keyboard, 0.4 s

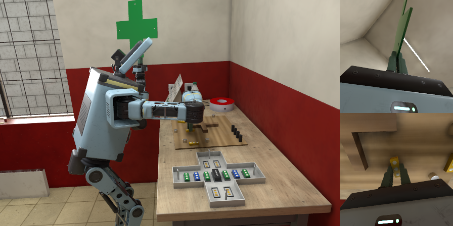R 100 592 1435, 0 100 0, 25 0 -97, 19. L -227 158 1843, 5 -100 6, -57 -8 -82, 4. Base. Camera 635, -1 32 95, 100 5 0

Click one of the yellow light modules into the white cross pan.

R> d3 r55 s30 q4 x19 L> x4
